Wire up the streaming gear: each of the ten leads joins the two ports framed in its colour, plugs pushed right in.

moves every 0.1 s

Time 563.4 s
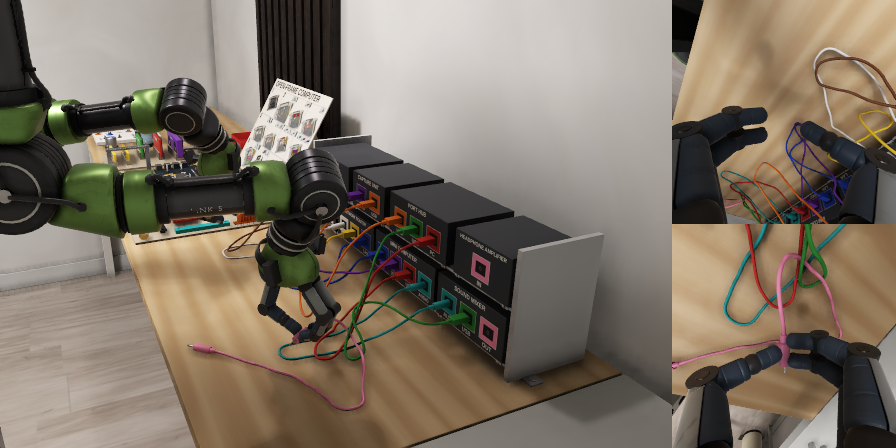C522 R493617437518598495586482452004t500490628i512511630m488510630e413551414 L451603522503600498558500581032t500525630i512476631m488476631e353550517

R517498483493460485500
R518499484492460488500
R519499486491459492500i500492495m500493496
R521499487490459495500m500494497
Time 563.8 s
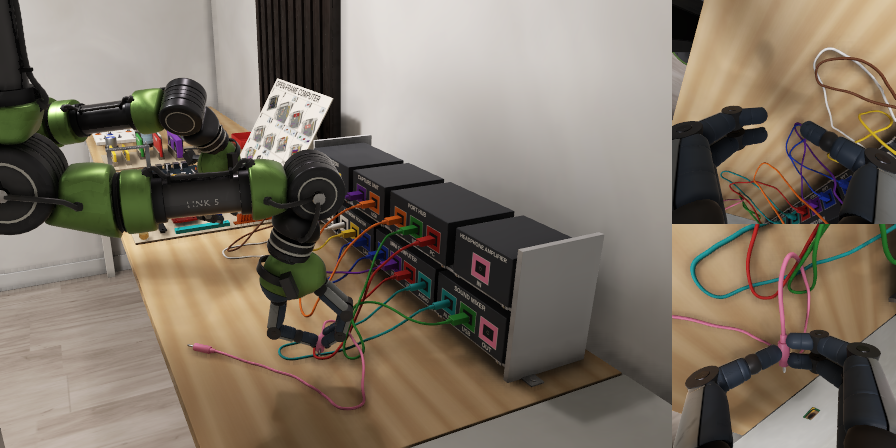C522 R500616431535594501594465504004t500489628i512511631m488510630e413551414 L451603522503600498558500581032t500525630i512476631m488476631e353550517

R522498489489458499500m500493496
R524498491489458502500t500508496i500491495
R525498493489459505500t500509495i500490494m500492495
R527498495490460508500m500491495
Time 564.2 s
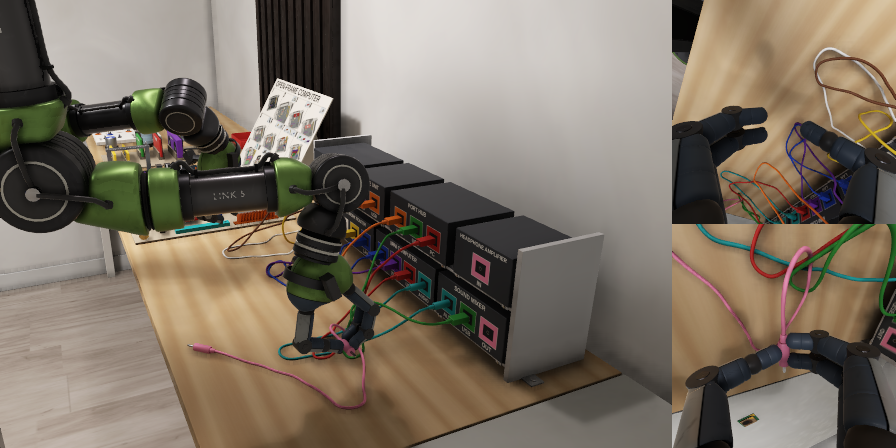C522 R509616428531595506580471552004t500489628i512511631m488510630e420551416 L451603522503600498558500581032t500525630i512476631m488476631e353550517

R530498496491461512500
R532498497492461515500
R533498497494461512500
R533497498496460508500
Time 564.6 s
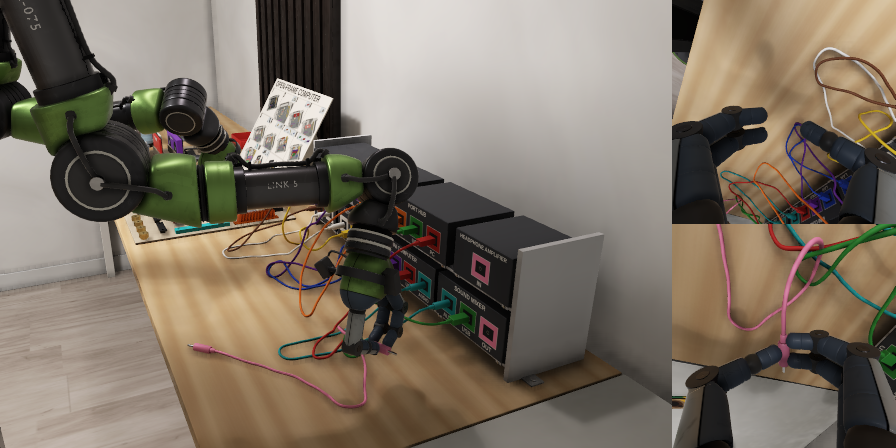C522 R520616427513599508551486585004t500489628i512510631m488510630e436549419 L451603522503600498558500581032t500525630i512476631m488476631e353550517

R532495497499460503500t500506497i500492495m500494496
R532492498500459501500
R531489502501459500500
R531487508501459499500
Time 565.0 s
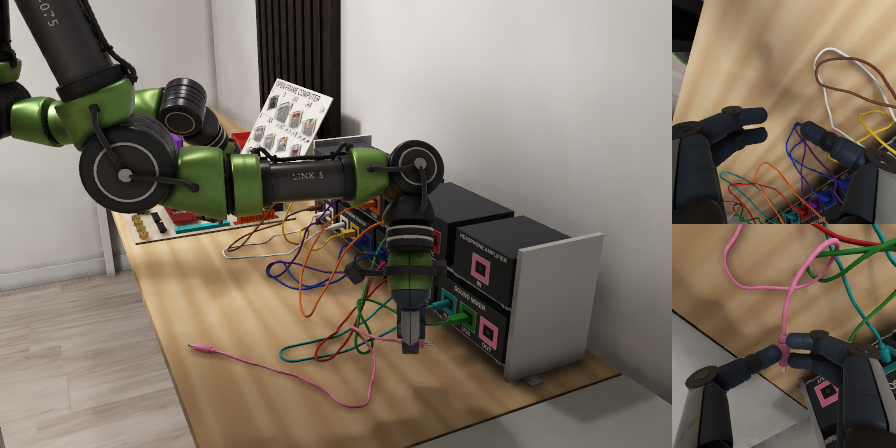C522 R531613428506599513505487599004t500489628i512511631m488510630e444547420 L451603522503600498558500581032t500525630i512476631m488476631e353550517

R532491513501460499500
R534497516501461499500
R530509516501466500500
R525517513501472499500t500507496m500493496
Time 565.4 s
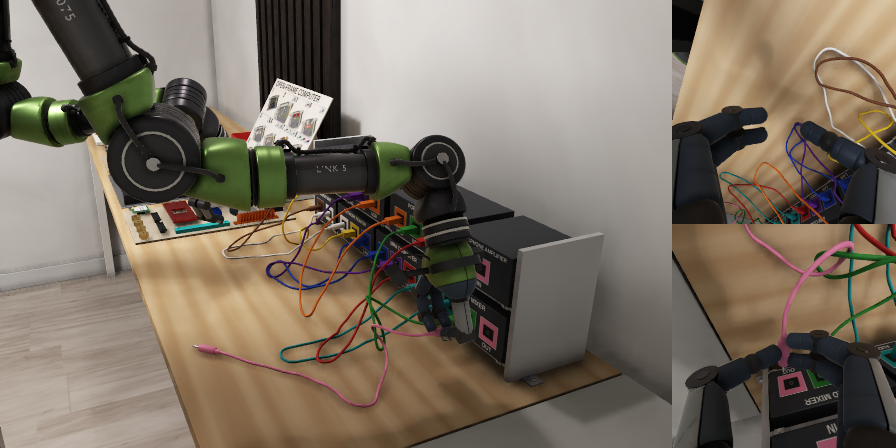C522 R542614433499599515462486591004t500489628i512511631m488510630e451545422 L451603522503600498558500581032t500525630i512476631m488476631e353550517

R520518510501482499500t500508495i500491494m500492495
R516514508t500509495i500490494m500491495
R510508505
Rt500506497i500492495m500494496
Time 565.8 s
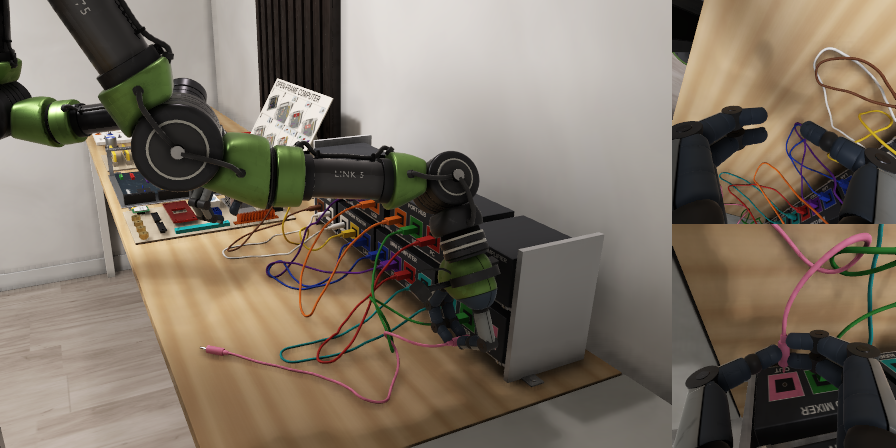C522 R548619435498599516452485586004t500489628i512510631m488510630e457542424 L451603522503600498558500581032t500525630i512476631m488476631e353550517

R500500501500500500500
hold
hold
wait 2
R502499501500500499500
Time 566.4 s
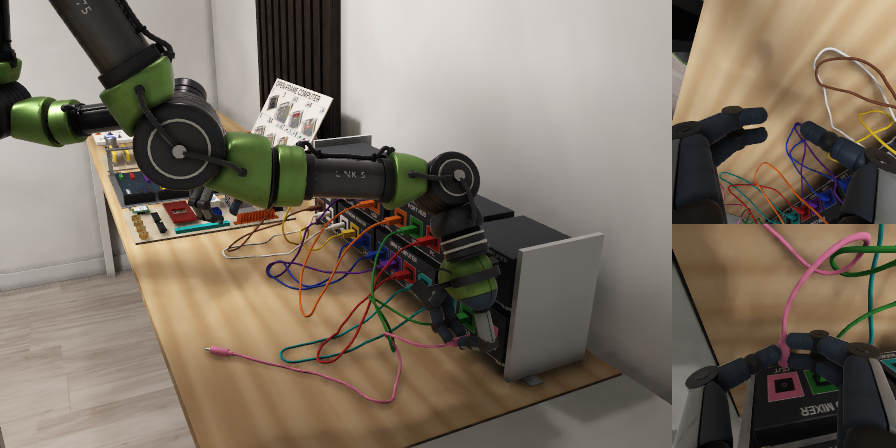C522 R548619436498599516452485586004t500489628i512511631m488510630e458541424 L451603522503600498558500581032t500525630i512476631m488476631e353550517

R505498502501499498500
R507498503501499497500
R508498504
R507499503
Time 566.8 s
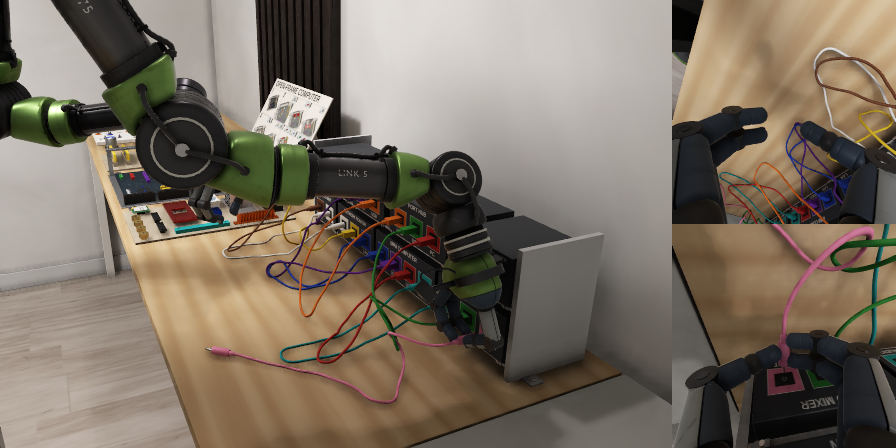C522 R550618436500599517451485586004t500489628i512511631m488510630e459541424 L451603522503600498558500581032t500525630i512476631m488476631e353550517

R506499503
R505499503
R505499503
R506498503
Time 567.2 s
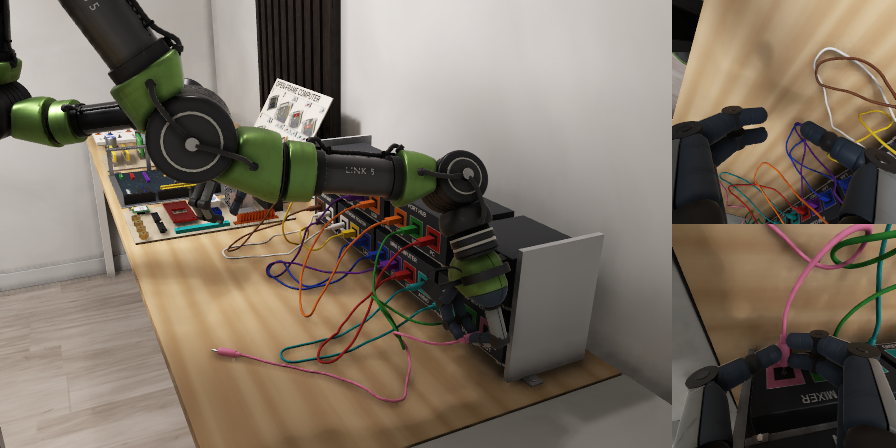C522 R552618438501599517451486586004t500489628i512511631m488510630e461539425 L451603522503600498558500581032t500525630i512476631m488476631e353550517

R505499503
hold
hold
Rt500508496i500491494m500493496
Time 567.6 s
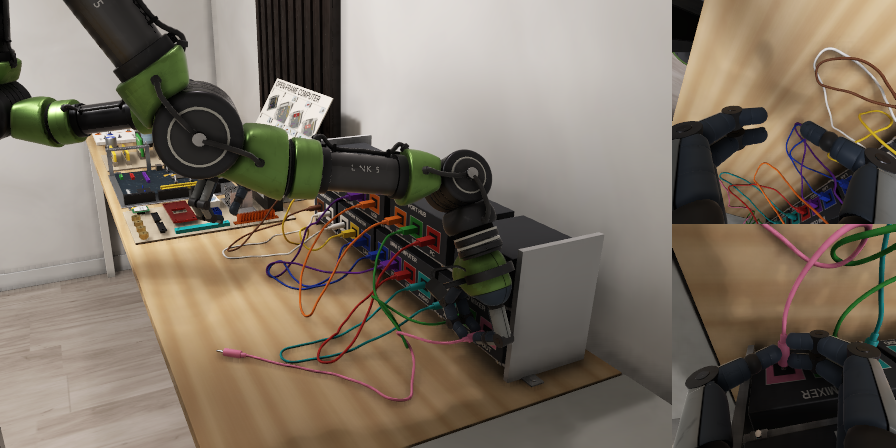C522 R554618438501599517451486586004t500489628i512511631m488510630e463538425 L451603522503600498558500581032t500525630i512476631m488476631e353550517

Rt500509495i500490493m500492495
Rm500491495
hold
R501498500t500515490i500485490m500487492
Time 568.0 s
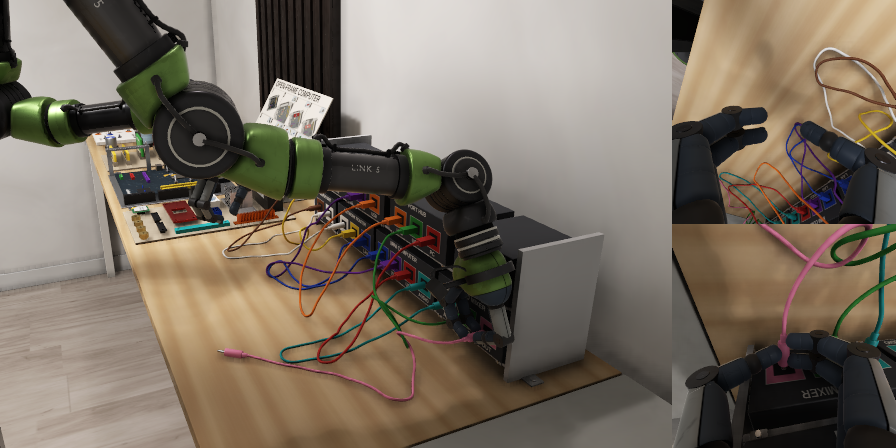C522 R554618438501599517451486586004t500489628i512510630m488510630e463538425 L451603522503600498558500581032t500525630i512476631m488476631e353550517

R502498501t500520484i500480486m500482488
R504498502t500520484m500482487
R506498503t500519486i500479485m500481487
R508497504t500520484i500480487
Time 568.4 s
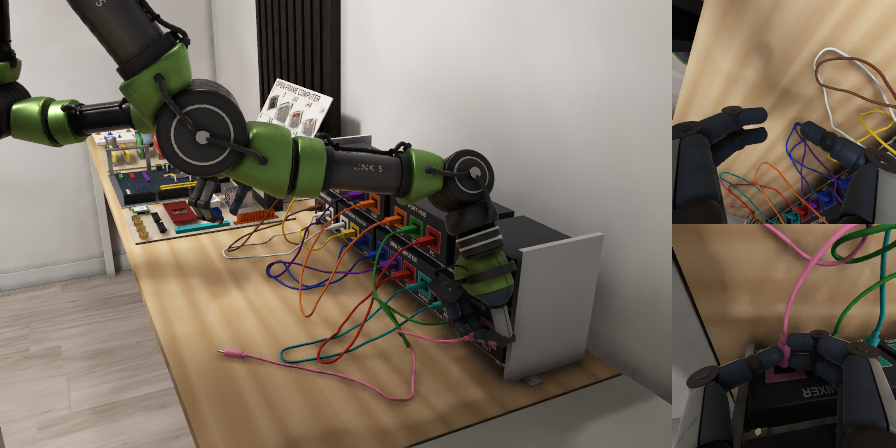C522 R555618439500599517451485586002t500491626i512511630m488510630e464538426 L451603522503600498558500581032t500525630i512476631m488476631e353550517

R509496504
R510496505
R511496505
R513495506
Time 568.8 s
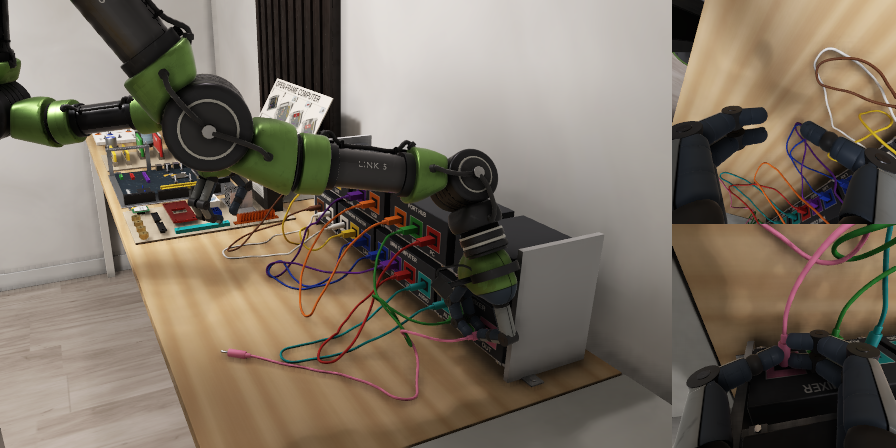C522 R556618439500599517451486586002t500491626i512511630m488510630e466536426 L450603522503600499558500581032t500525630i512476631m488476631e353550517

R515495507
R516494507
hold
hold
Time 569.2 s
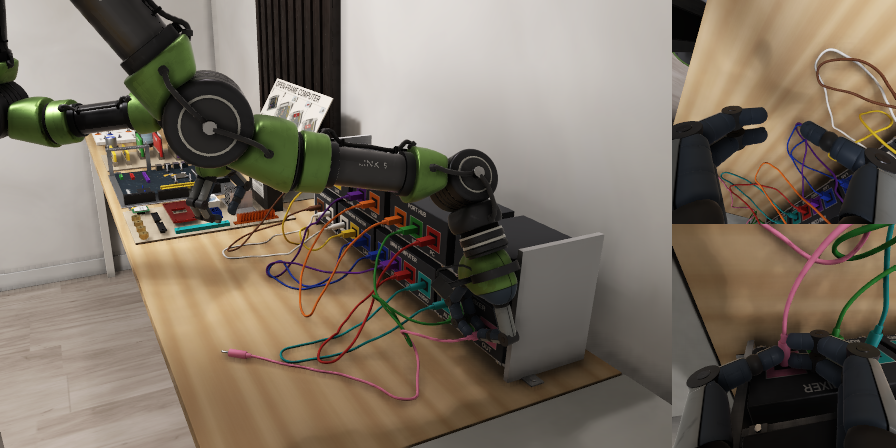C522 R556618439501599517451486586002t500491626i512511630m488510631e467536427 L450602521503600499558499581032t500525630i512476631m488476631e353550517

hold
R507496503
R499498500t500515489i500485491m500485491
R498499500t500506496i500494497m500495497
R498499500t500499500i500501500m500501500
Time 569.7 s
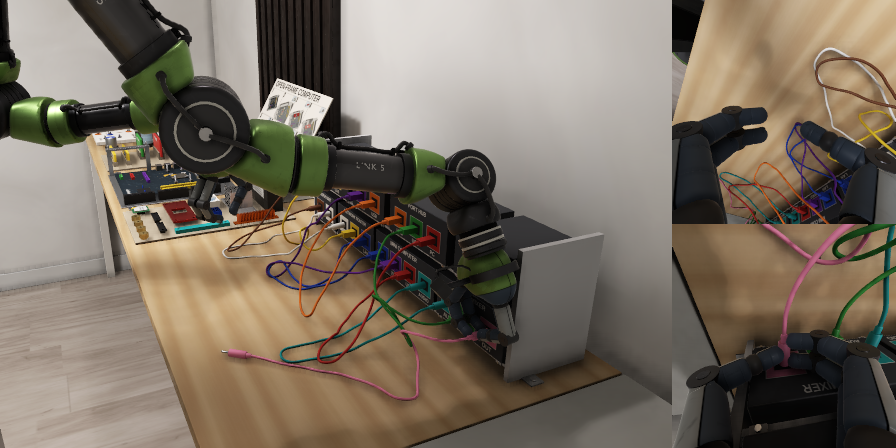C522 R556618439502598517451486586002t500491626i512511630m488510631e465537426 L451603522503600499558500581032t500525630i512476631m488476631e353550517

Rt500498500i500502500m500502500
Rt500497500i500503500m500503500
Rt500496500i500504500m500504500
Rt500493502i500506500m500507500
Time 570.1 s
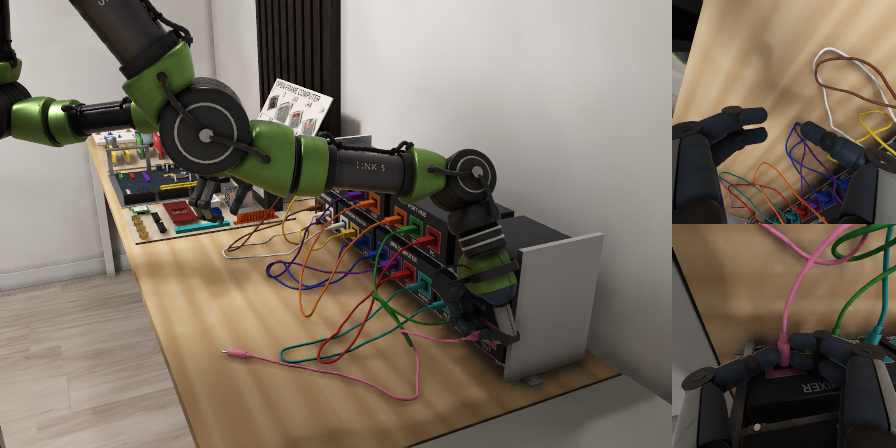C522 R556618439501599517451486586009t500488626i512514631m488513631e465537426 L451603522503600498558500581032t500525630i512476631m488476631e353550517

Rt500491503i500504500m500507500
Rt500495502
Rm500501500
R498497500
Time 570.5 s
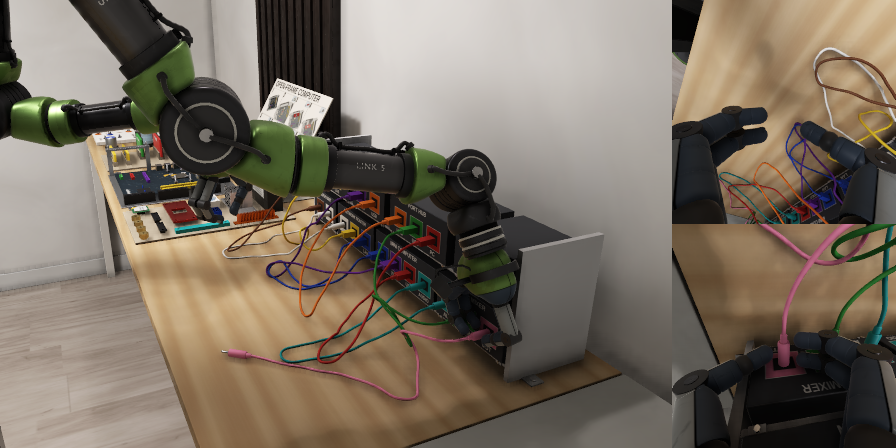C522 R555618439501599517451486586021t500480629i512518631m488519631e465537426 L451603522503600498558500581032t500525630i512476631m488476631e353550517

R495489498
R491478497500503500500t500500501
R484468494500514500500
R478462492499525500500
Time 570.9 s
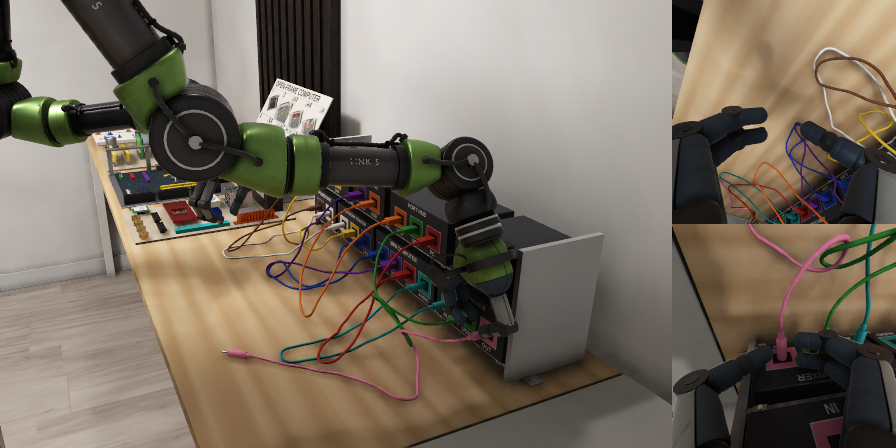C522 R553612438502599517455486588021t500480630i512518631m488518631e461540425 L451603522503600498558500581032t500525630i512476631m488476631e353550517

R470466494499535500500
R464473497498540501500
R460483500498542501500
R460490503499543501500
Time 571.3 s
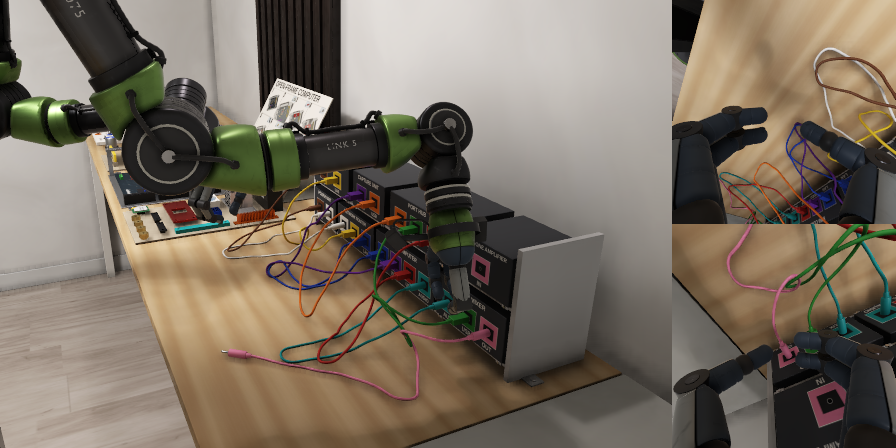C522 R542603436509599513496487599021t500480630i512518631m488518631e453543424 L451603522503600498558500581032t500525630i512476631m488476631e353550517

R459496504502541496500
R460498505504539490500
R459500505508537485500
R461499504512537483500
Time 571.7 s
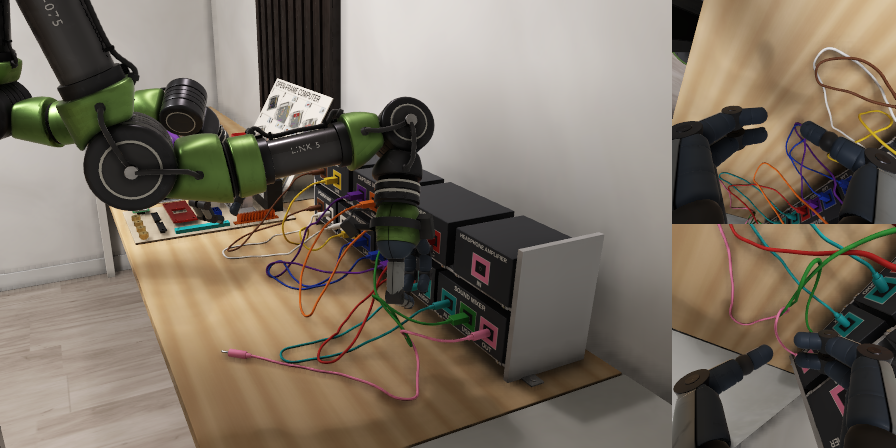C522 R531602438521597510536483592021t500480630i512518631m488518631e441548422 L451603522503600498558500581032t500525630i512476631m488476631e353550517

R464500504515537484500
R468500504516538487500
R471500504517539491500
R473500504518540495500
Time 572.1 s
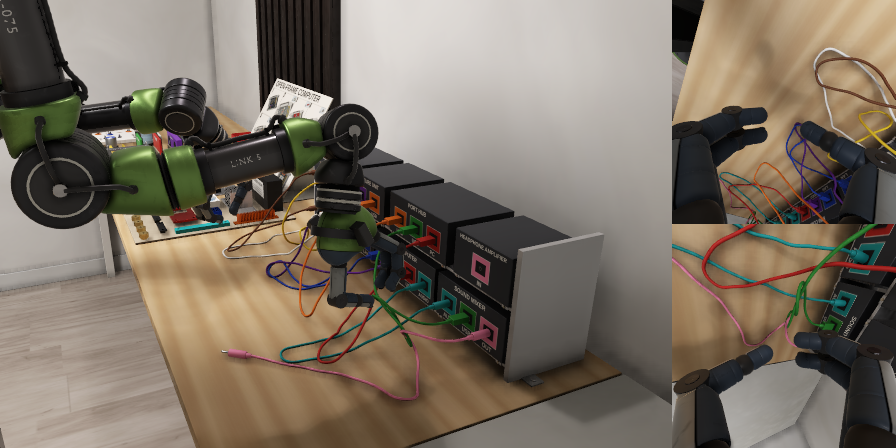C522 R520602439543589512566460563021t500480630i512518631m488518631e424551417 L451603522503600498558500581032t500525630i512476631m488476631e353550517

R474500504518540499500
R475500503518541502500
R476499503517541505500
R476499503516540508500
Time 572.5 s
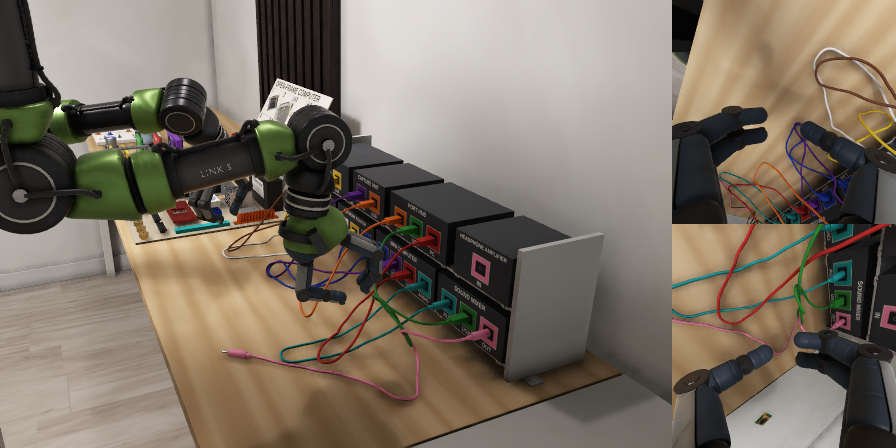C522 R510602441549587507586451510021t500480630i512518631m488518631e415551414 L451603522503600498558500581032t500525630i512476631m488476631e353550517

R477499504515540510500
R476499504514539513500
R475499504513539515500
R474499503512538518500
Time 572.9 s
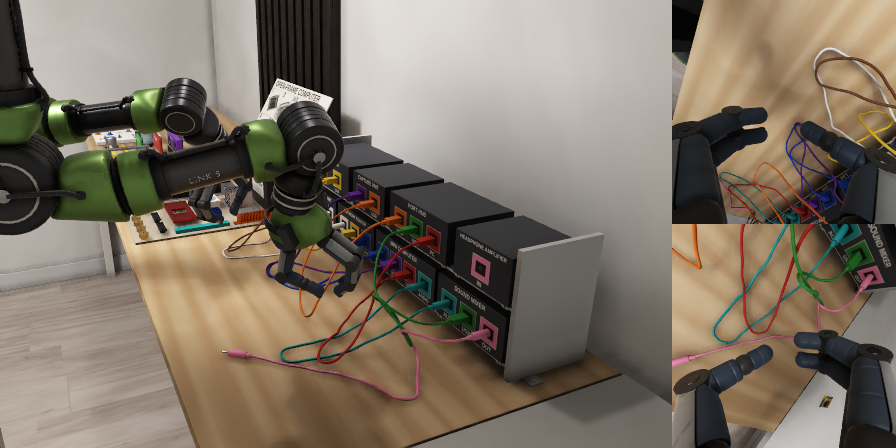C522 R502602442538592501585465461021t500480630i512518631m488518631e412551414 L451603522503600498558500581032t500525630i512476631m488476631e353550517

R472499504509538520500
R470499504506537523500
R466499505502536524500
R464499506500535524500
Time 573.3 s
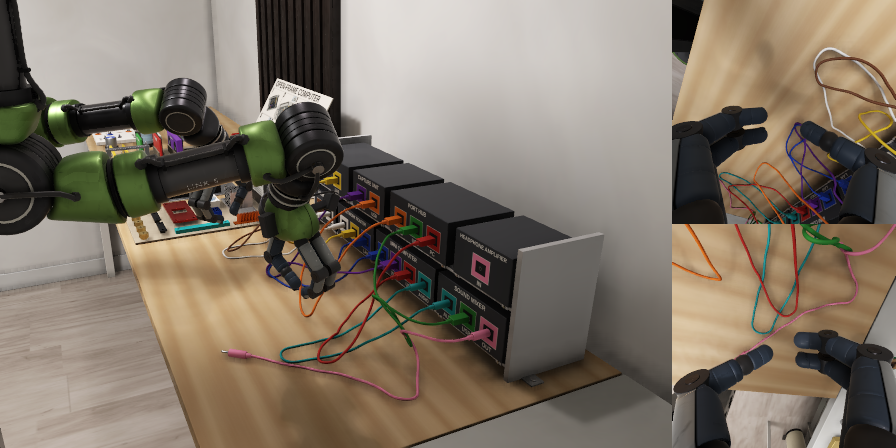C522 R493602443517599498569487428021t500480630i512518631m488518631e412551414 L451603522503600498558500581032t500525630i512476631m488476631e353550517

R462500506500537518500
R461501506502540510500
R459505505502542504500
R459509505502542501500
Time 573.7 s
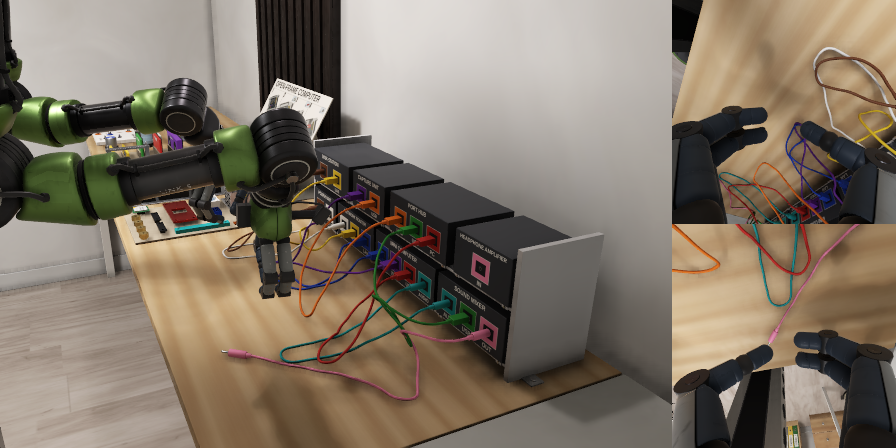C522 R478602445495600497526498403021t500480630i512518631m488518631e401550411 L451603522503600498558500581032t500525630i512476631m488476631e353550517

R465517504502539500500
R474524503502535499500
R485527501501527499500
R493526500501520499500
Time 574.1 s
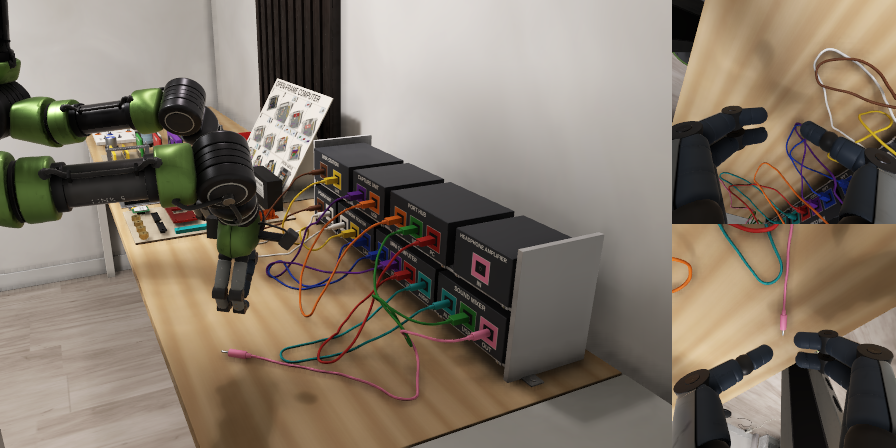C522 R468609447494600501483500401021t500480630i512518631m488518631e386546406 L450603522503600498558500581032t500525630i512476631m488476631e353550517

R498517500501512499500
hold
R499502500500502500500
hold
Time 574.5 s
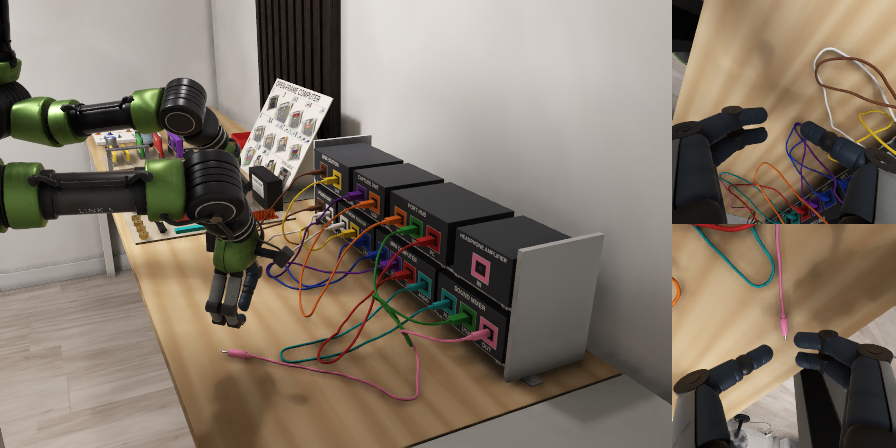C522 R468614447495600502473501404021t500480630i512518631m488518631e384545406 L451603522503600498558500581032t500525630i512476631m488476631e353550517

hold
hold
R499505500
R499512500
R498522501
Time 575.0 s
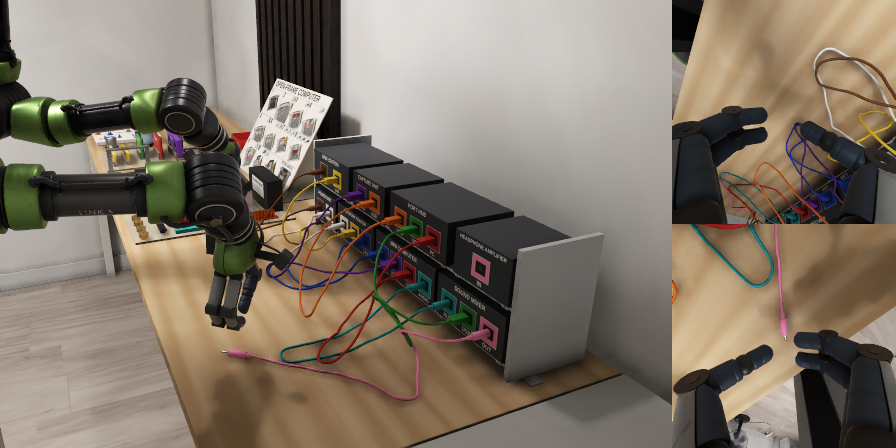C522 R468615447495600502473500404021t500480630i512518631m488518631e384545405 L451603522503600498558500581032t500525630i512476631m488476631e353550517

R498528501
R498532500
R499532500500499500500
R500528500
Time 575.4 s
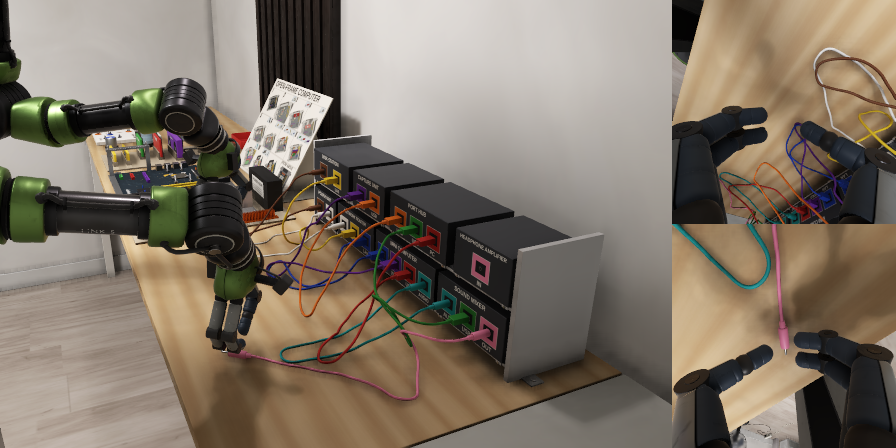C522 R467626447495600502473500404021t500480630i512518631m488518631e386546406 L451603522503600498558500581032t500525630i512476631m488476631e353550517

R500522500
R499515500
R499509500
R500505500
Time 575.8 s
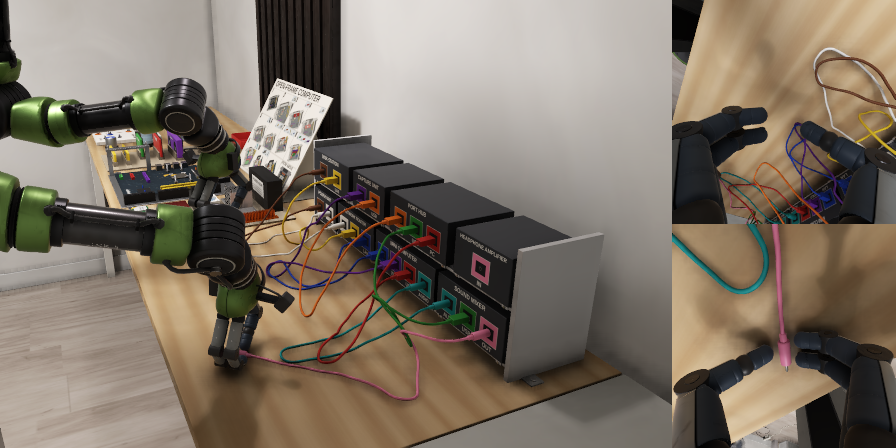C522 R467632447495600502474500403020t500481629i512518631m488518631e388546406 L451603522503600498558500581032t500525630i512476631m488476631e353550517

R499504499
Ri500501500
R499503498499500500500t500498501
hold
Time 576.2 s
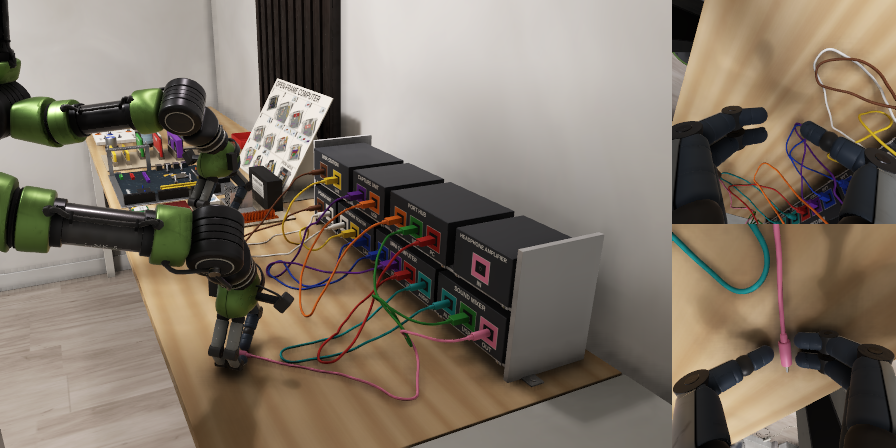C522 R467632447495600502474501403020t500481628i512518630m488518631e388546406 L451603522503600498558500581032t500525630i512476631m488476631e353550517

Rt500498502
hold
Rt500503502i500496501m500495500
R500502499t500503501
Rt500504501i500495500m500495500
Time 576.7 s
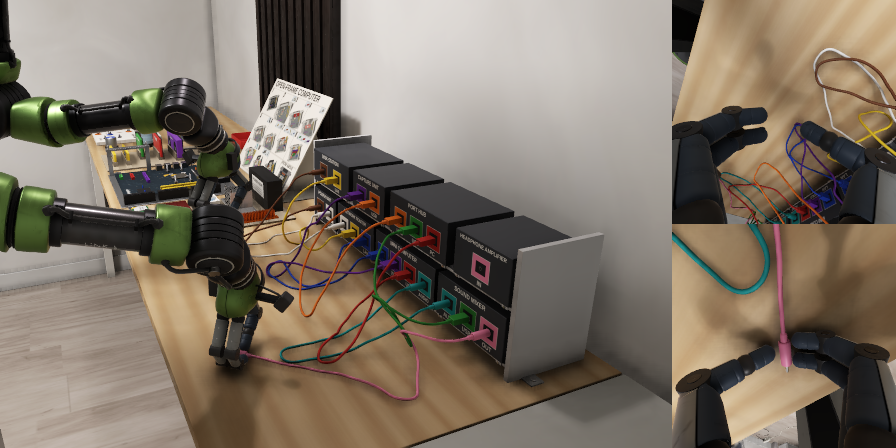C522 R468632447496600502474500403015t500483629i512515631m488515631e388546406 L451603522503600498558500581032t500525630i512476631m488476631e353550517

R499502499t500504501i500495500m500495500
Rt500504501i500495500m500495500
Rt500504501i500495500m500495500
Rt500499501i500499500m500499500
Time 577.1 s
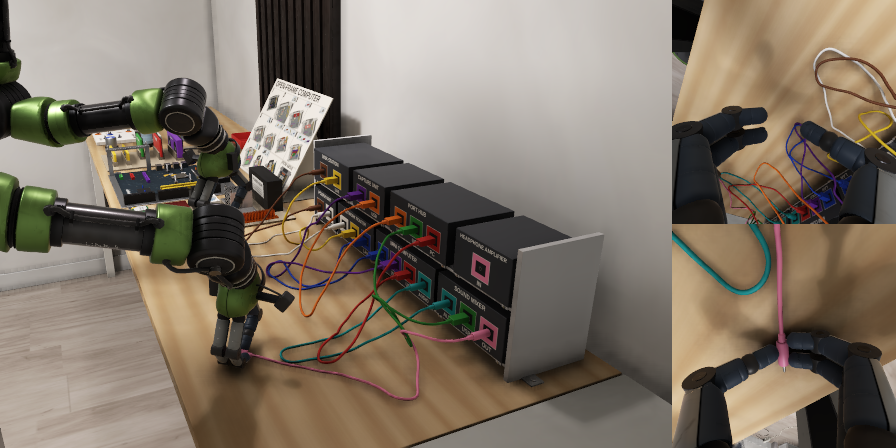C522 R468632447495600502474500403008t500486629i512511631m488511631e388546406 L451603522503600498558500581032t500525630i512476631m488476631e353550517

Rt500504498i500497498m500497498
R499502498t500508495i500494496m500494496
Rt500511493i500492495m500491495
Rm500492495
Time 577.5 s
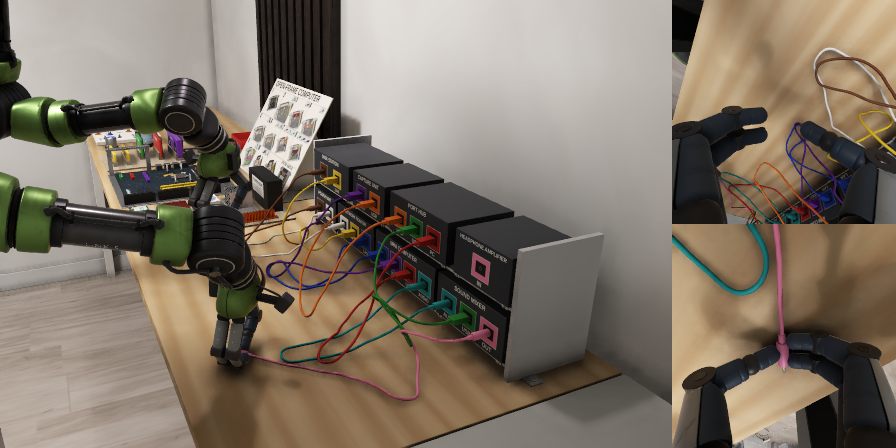C522 R468632447495600501474500403005t500488627i512510630m488510630e388546406 L451603522503600498558500581032t500525630i512476631m488476631e353550517

R499500499i500492496
Rm500492496
hold
Rt500508497i500493497m500493497
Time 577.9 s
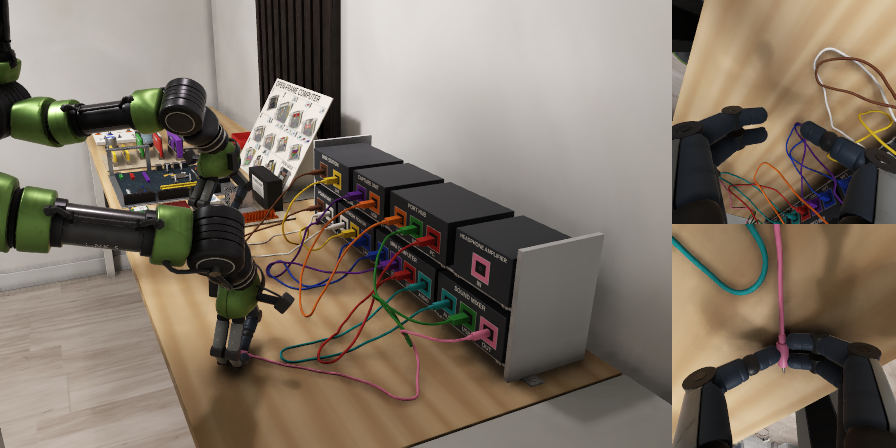C522 R467632447495600501474500403005t500488627i512510630m488509630e388546406 L451603522503600498558500581032t500525630i512476631m488476631e353550517

Rt500506497i500494497m500495497
R499499500
R499495500t500507496m500494496
R500489499t500506497m500494497
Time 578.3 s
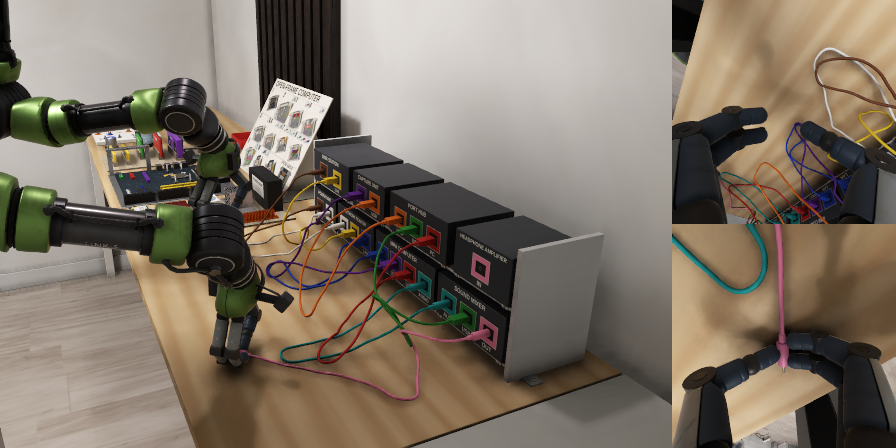C522 R467632447495600501474500403005t500488628i512511630m488510630e388546406 L451603522503600498558500581032t500525630i512476631m488476631e353550517

R505481495500495500500
R510475490500488500500m500495497
R517473485500477500500
R523474481499469500500
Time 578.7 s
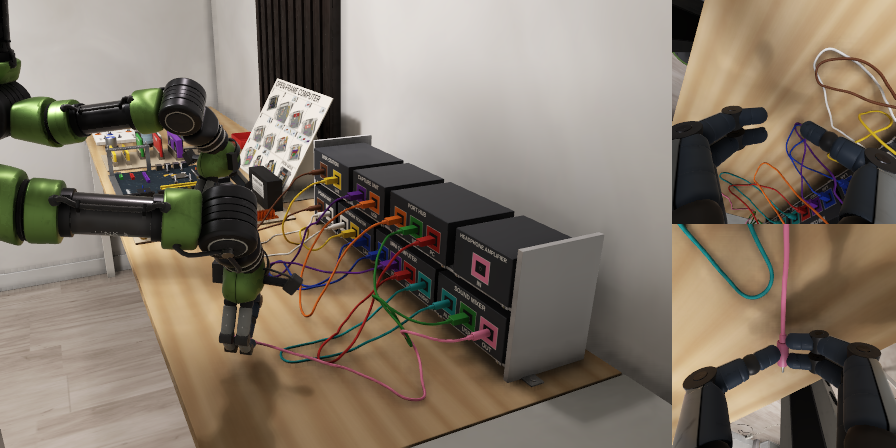C522 R471623443495600500491500400005t500488628i512510630m488509630e389547409 L451603522503600498558500581032t500525630i512476631m488476631e353550517

R526477480499462500500t500507497i500494497m500494497
R527480480499459500500t500508496i500493496
R526483482499458501500t500509495i500492496m500493496
R525484483498458499500i500491495m500491495
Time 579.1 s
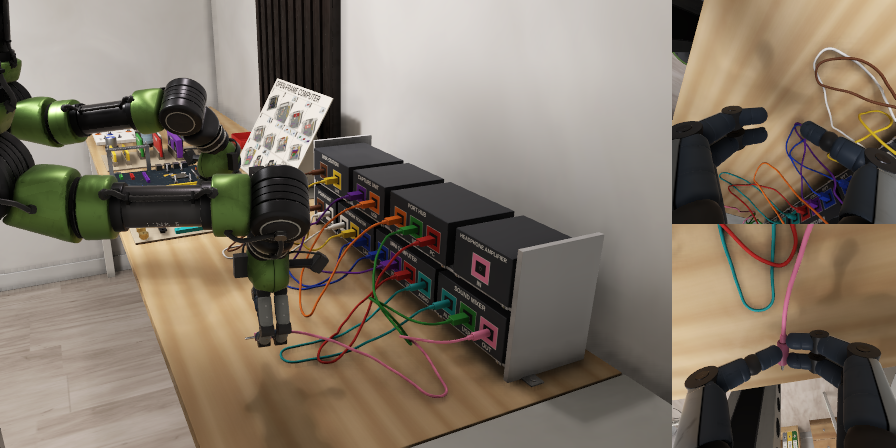C522 R481617437496600497538499407003t500490627i512510630m488509630e402550413 L451603522503600498558500581032t500525630i512476631m488476631e353550517

R524484484497460492500t500508496i500490495
R523484484497463484500
R521485486496465478500
R519486488495465477500
